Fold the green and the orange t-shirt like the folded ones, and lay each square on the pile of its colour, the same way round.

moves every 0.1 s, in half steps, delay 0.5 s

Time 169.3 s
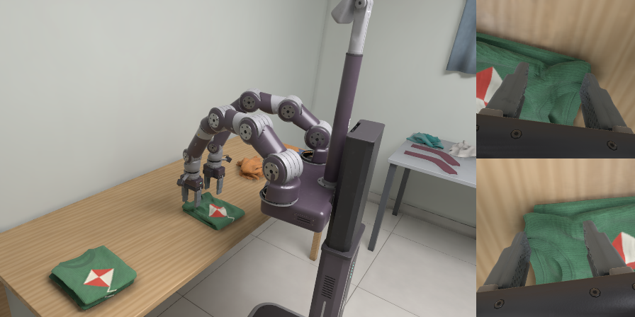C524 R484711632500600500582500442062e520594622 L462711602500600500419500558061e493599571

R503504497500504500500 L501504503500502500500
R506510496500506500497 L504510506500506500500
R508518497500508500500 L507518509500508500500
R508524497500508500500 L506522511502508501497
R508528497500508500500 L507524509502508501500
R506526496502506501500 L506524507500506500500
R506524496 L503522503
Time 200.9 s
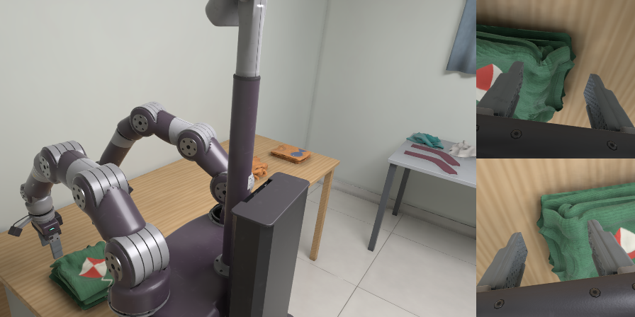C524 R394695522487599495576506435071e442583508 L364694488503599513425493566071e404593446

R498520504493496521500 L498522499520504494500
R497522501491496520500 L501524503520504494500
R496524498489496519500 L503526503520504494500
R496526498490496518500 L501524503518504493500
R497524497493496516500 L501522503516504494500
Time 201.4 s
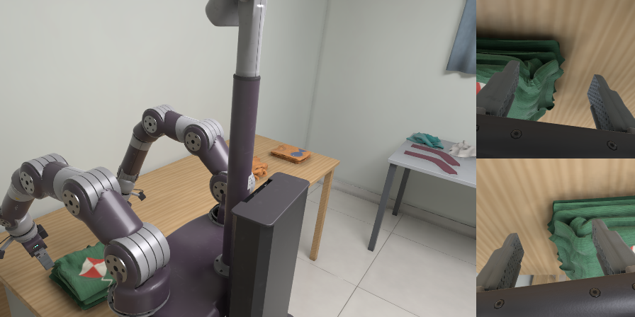C524 R396700529466593486575518436080e448588517 L358700485508593536426482565080e397599437

R501516498494496513500 L501516503512502497500
R501508498497498507500 L502510501510502498500
R501504498498498504500 L503504499
L503500499
R503498499
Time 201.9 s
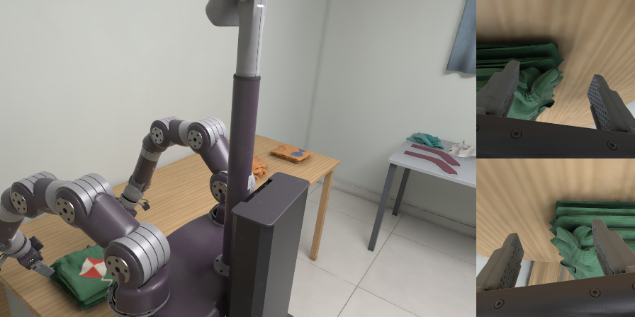C524 R395707530452585478573525436080e453598521 L358707486516585551427475564080e393609433

hold
hold
R501502494 L506502501
R500506489 L510504502
R497508486 L514506504
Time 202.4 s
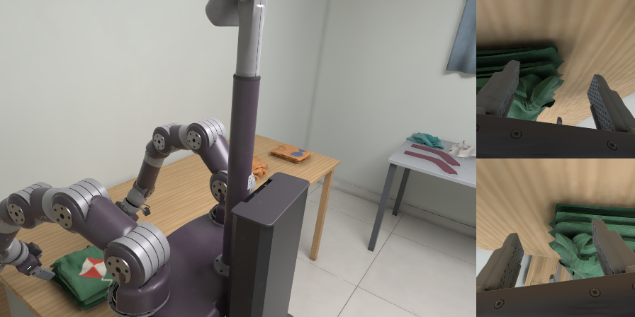C524 R394710529447581474573528437080e454603523 L357710486518580557427472563080e391615432

R496508483 L516506507
R493504482 L518504510
R490500483 L515500511
R488498484 L512496512
R486498481 L513496515
R498502499 L499500497
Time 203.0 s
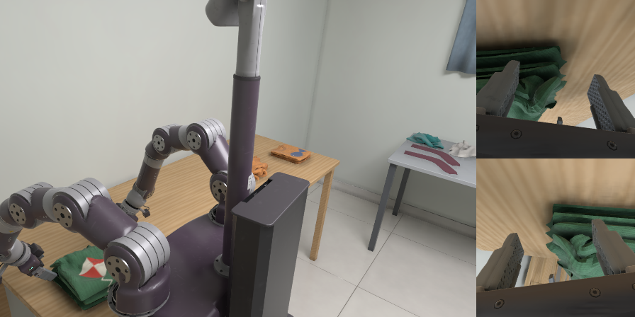C524 R394711528447581474573528437080e453604522 L359711487518581556427472563080e392615432

R500500500500500500500 L495500491500500500500
hold
hold
hold
hold
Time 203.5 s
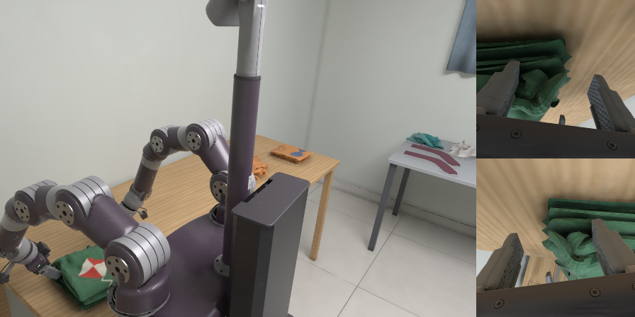C524 R393711525447581474573527438080e452604520 L362711490518581556428472563080e393614434

R504498500503506497500 L502498496496494500500
R505498502506512492500 L499498493490488502500
R509496504506518485500e499488482 L497496492485484504500
R510496507508522482500 L498496490480478506500
R512496507510524478500 L499496488475476507500
R512498507510526476500 L498496490475476507500
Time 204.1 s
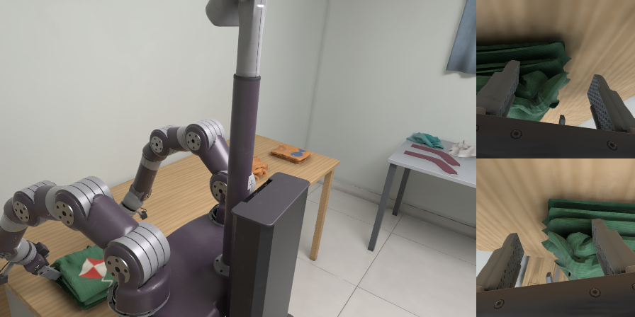C524 R393712525448581474573527438080e452605520 L361711489518581556428472563080e393614434

R511498505509524480500 L495496491478478506500
R507498503507518484500 L497498492482480505500
R504498500505512489500 L500498496488486503500
R502498496503508493500 L502498501493492501500
R497498492 L507500503
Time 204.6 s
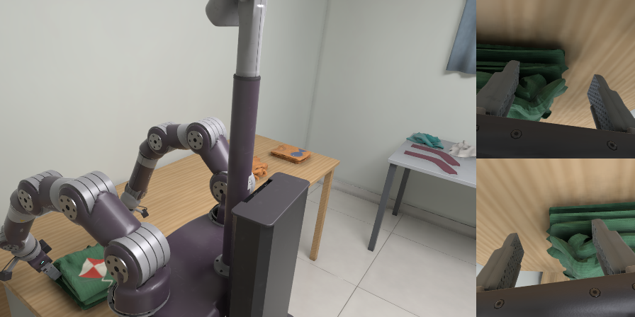C524 R395711527456589487566522428080e451600516 L361711487507589545419478555080e396607437

R494500489 L509500508
R490500487 L510500511
R490500487 L511498514
R491500492 L509498510
R491500496 L505498509
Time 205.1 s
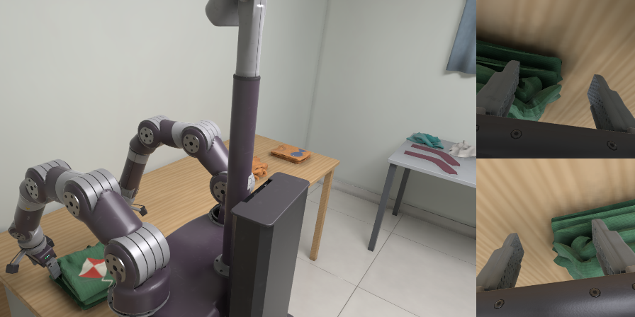C524 R396711528466594498557518420080e445595513 L360711485498594533412482545080e398603441

R490498502 L499500508
R489498506 L493500510
R485498513 L488500512499500502500
R482498516 L482496516
R482498516 L482498516
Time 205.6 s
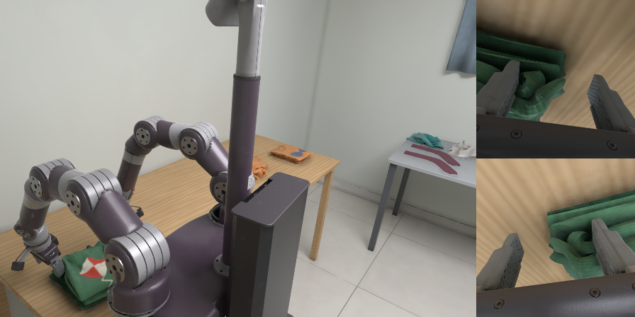C524 R393711525468595498557518420080e442595512 L362711488498595533412483544080e399603443

R485498515 L483498514
R489498510 L486498511
R492498508 L491498507
L496496505
hold
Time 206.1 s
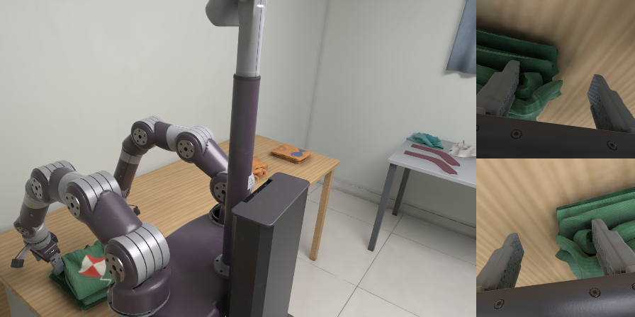C524 R389711527467595498557518420080e440596513 L359711492497595532412482544080e399606444

hold
hold
hold
hold
L501500498
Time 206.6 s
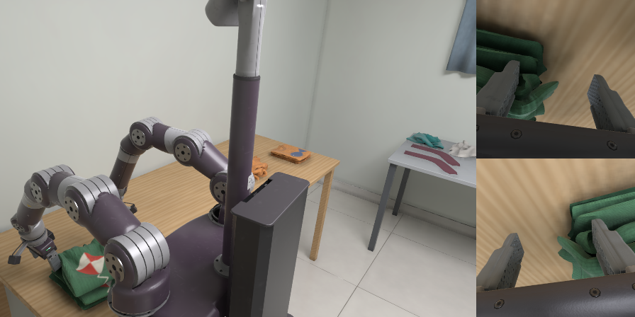C524 R386712530467595498557518420080e438597515 L355711495497595532412482544080e398609445

hold
L501498498
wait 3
R507498503 L498498495
R511496509 L494496489
R516494513 L490494483
R520494515 L489492480
R520492513 L491492481
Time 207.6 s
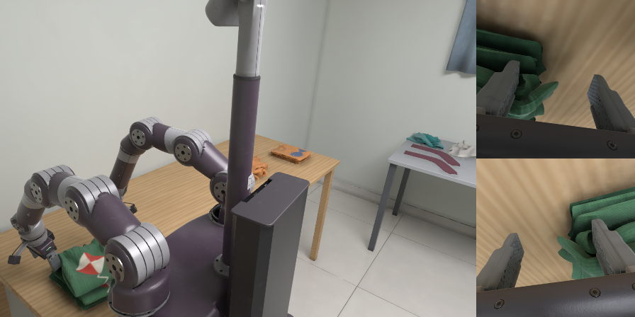C524 R386711530467594498557518420080e438597515 L355711495497595532412482544080e398609445

R518492508501500498495 L494492484500500500495
R513492499502498496500 L500490489498502499500
R512490492502496495492 L506488492494504499491
R513486484502494490500 L513486490488506501500
R515484480502490486494 L520484489484510502495
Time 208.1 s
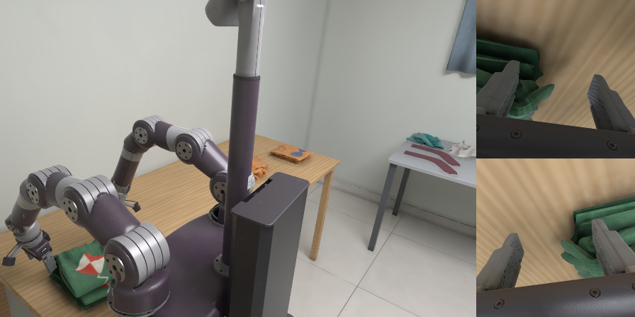C524 R389711533467594498557518420080e440596517 L353710491497595532412482544080e396608444

R517484477504488482500 L524482489482512501500
R517482477504486480495 L525482487480514500495
R517482475503486477500 L528482486478514501500
R519482478503486477495 L528482486478514501495
R515484480504488480500 L524484489480512502500
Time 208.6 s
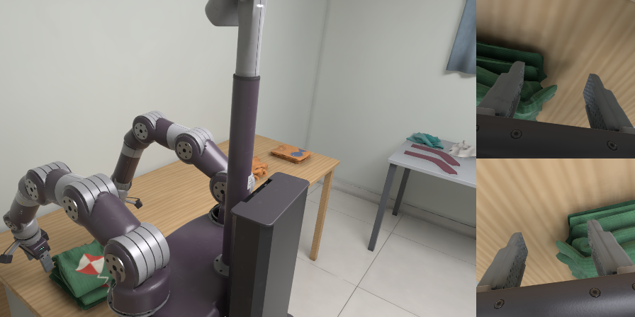C524 R392708533471596498559517421071e440593516 L353708489498596528413484547070e397606443

R512486481504488482496 L522486490482512501495
R511490485504492486500 L517490492487508501500
R507492490501494492500 L511492494491506500500
L506496496
L505498498498500499500
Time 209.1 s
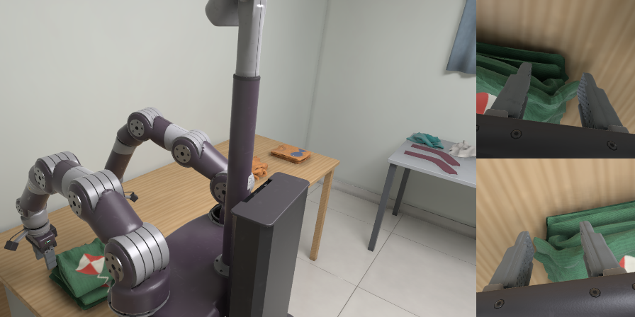C524 R396704526491600499572506430055e438589511 L360704486500600509421494561055e400600447

R503498499
hold
R501498498500500500504 L502498501500500500505
R494496493 L506496507
R489494486499500497509 L511494514499500497506
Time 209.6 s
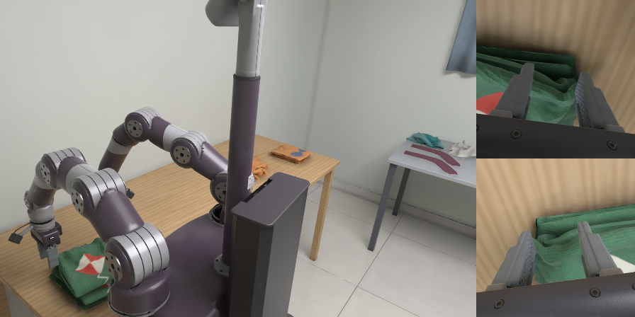C524 R398702524499600500576501435051e437588508 L363702484499600501424499565050e403598449

R481492479 L519492521497500497500
R476492474497500497505 L521492527497500497505
R477492477 L519492526
R482494481498500499500 L515494520499500497500
R491504490 L511504509
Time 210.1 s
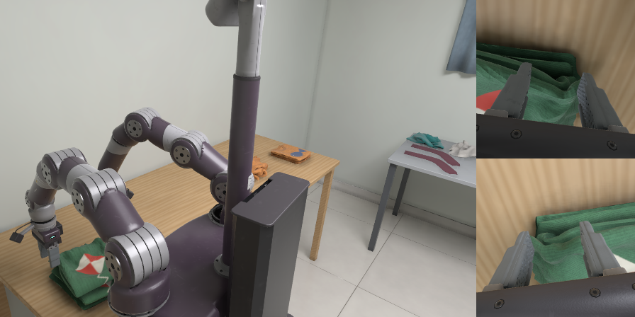C524 R397702523499600500576501435055e437588508 L364702485500600500424500565055e403599450

R499516493 L507514503
R500526496 L504526502
R499534497500500500497 L502534501500500500497
R501536498 L503534499
R503530499500500500496 L503530497501500503494
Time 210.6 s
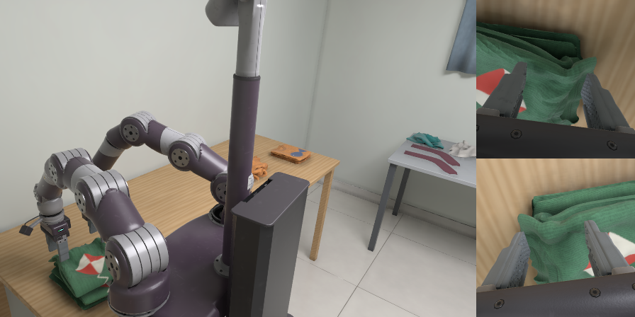C524 R391700518502600498576498435065e435590505 L368701492503600498424503565065e405600453

R506522496 L505522498
R507516494500500500496 L507514494500500500495
R507510494 L507510494
R504508495 L507510494
R503508497 L506510496
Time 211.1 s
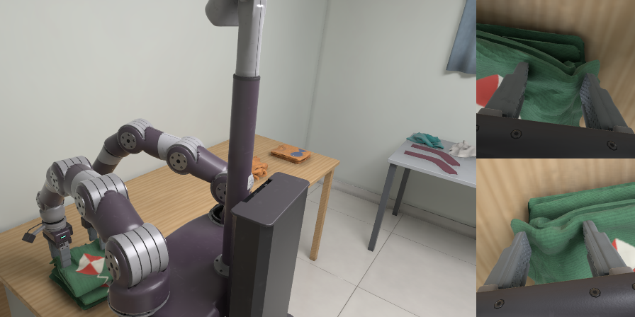C524 R391709517502600498576497435058e432596505 L369708492503600498424504565058e405606455

R503508497 L504508495
R503508497 L503508497
R503508497 L503508497
hold
hold
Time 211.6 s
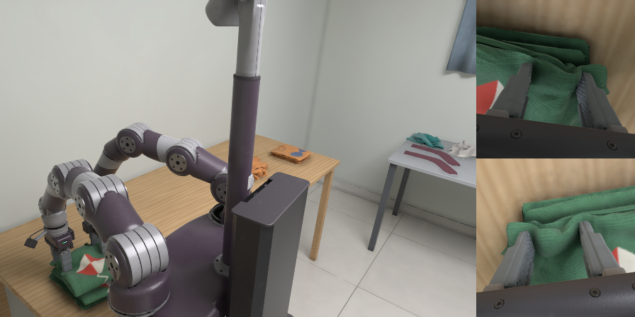C524 R392712516502600498576497435054e431599505 L370712491503600498424503565054e405609455

hold
hold
hold
hold
hold
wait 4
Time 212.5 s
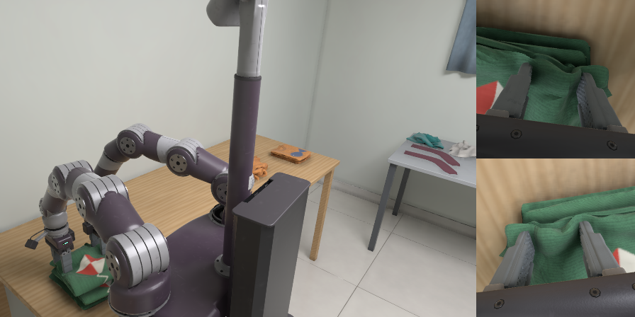C524 R392713516502600498576497435054e431600505 L370713491502600498424503565054e405609455

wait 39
R503506497500500500504 L503508497500500500505
R506506496 L504508495
R506506496500500500507 L507508494500500500508
R507506494 L508506492
R509506493501500498505 L508506492499500497505
R509506493 L508506492
R509506493498500499506 L508506492498500499505
R511506494 L508506491
R511504494500500500505 L508506491500502500504
R512504492 L510506491
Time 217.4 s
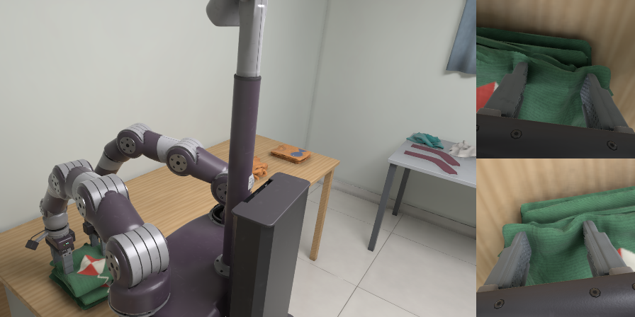C524 R392713516501600498576498435062e431600504 L370713491501600499424502565063e405608455

R510506491501500498505 L510506491499500497505
R509506493 L508506491
R509504493501500498505 L508506492498500499505
R509504493 L510506491498500499500
R509504493500500500505 L508506491498500499505
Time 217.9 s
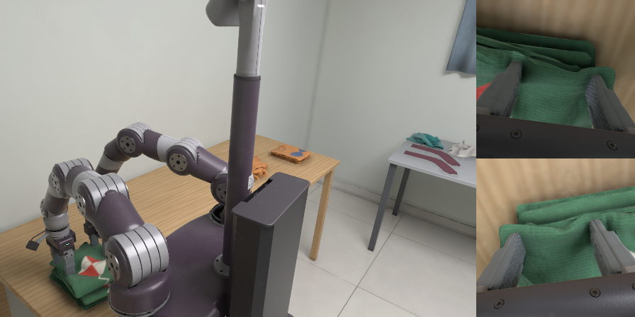C524 R393713515501600498576498435076e432599504 L371713490502600499424502565075e405607455

R509504495 L508506491
R509504495500498500505 L508506491499500497505
R509504493 L510506491
L508506491
R507504494
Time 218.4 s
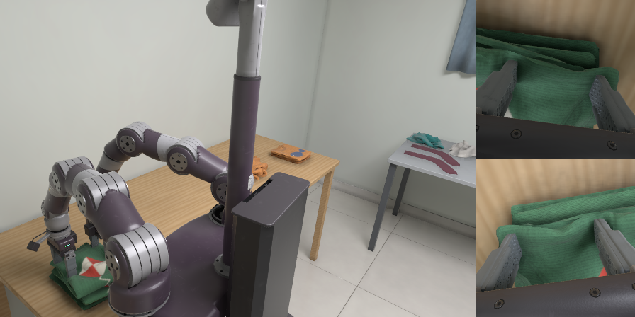C524 R394713514502600498575497434085e432598503 L372713489502600499424502565085e406606455

hold
hold
hold
hold
hold
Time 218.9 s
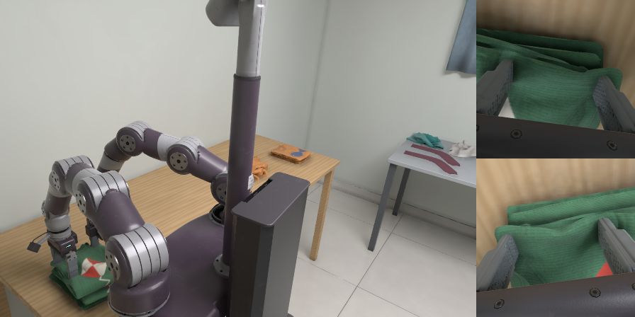C524 R395713513502600498576498435093e432597503 L373713488502600499425502566094e406605454

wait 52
R505494498 L504496495
R505484498 L504486495
R505474498 L504476495
R503464497 L503464497
R507456499 L502454495
R513448501 L500448489
R521442503502500501500 L501442478501500503500
R527438503 L501438472
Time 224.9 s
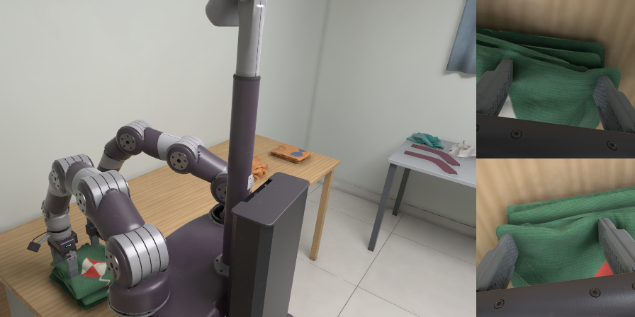C524 R396712513502600498576497435094e432596503 L374712488503600498424503565094e406604454

R533434504502500501500 L501434468502500501500
R535434504502500501500 L500434465502500501500
R533440504 L500440465
R531448503502502501500 L501448468499500502500
R525460502 L501462477
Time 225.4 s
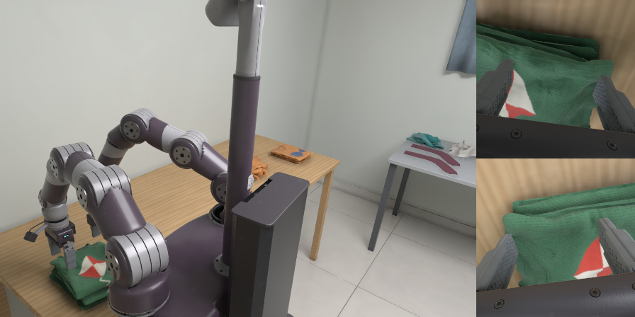C524 R398700513501600499576498435094e436585502 L374700485502600498424502565094e408594451

R516472503500500500500 L503474484500500500500
R508486501 L501486492
hold
R503500499
hold
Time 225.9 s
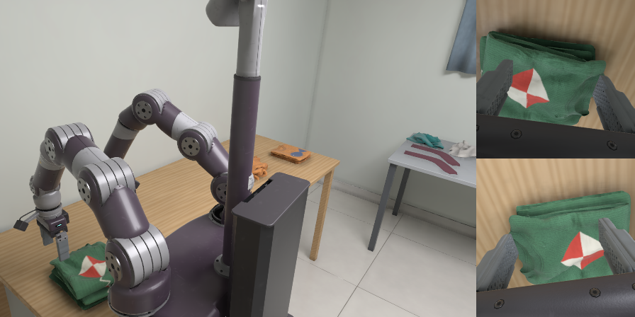C524 R406685514500600500576500435094e446570501 L374685477500600500424500565094e411579443

hold
hold
R497506497500500500496 L503506503500500500497
R492516492500502500493 L505516509
R488532488 L506530516502502501496
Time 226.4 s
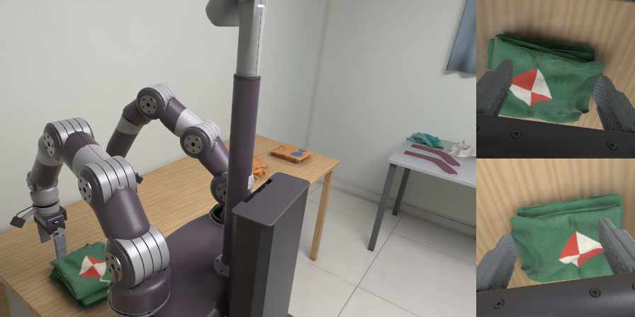C524 R408681515500600500576500435094e448567501 L374681475500600500424500565094e412576442

R482542486501504503496 L508542521502504501493
R479552482 L511552524500506500500
R478556481500504500497 L512556527499506502496
R479558482500506500500 L512558527
R481556483500504500496 L511556524502504501496
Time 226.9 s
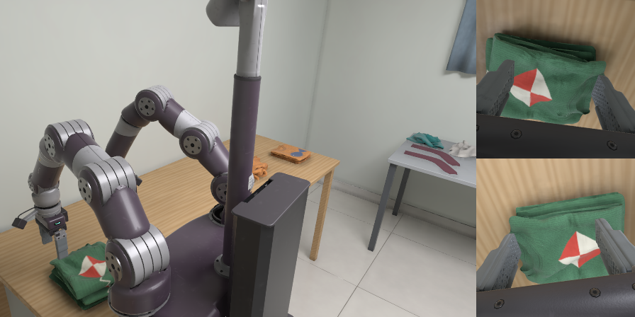C524 R408683514500600500575500434087e447569501 L374683476501600500424500565091e411577443

R484548487499502502500 L507548518
R489540491499502502500 L506540511
R496532494 L505530504
R502526496 L504524502
R503522499 L503520499
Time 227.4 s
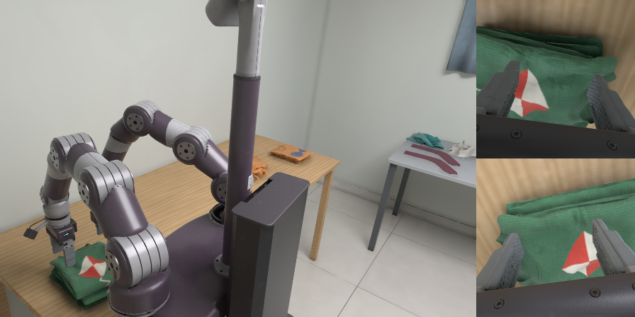C524 R401698510500600501572500431076e439580500 L376698483500600500427500569076e410588449

R502520501 L501522498
R503518499 L501518498
R501514498 L501514498
R501510498 L501510498
R501506498 L501506498
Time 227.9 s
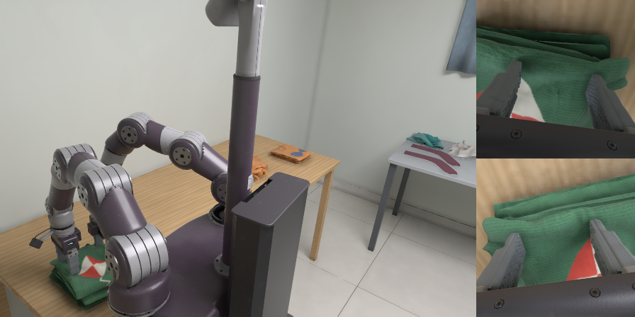C524 R399708508500600500572500430076e434589499 L377708486500600500428500569076e409597453

L503504499
hold
R502502501
hold
hold
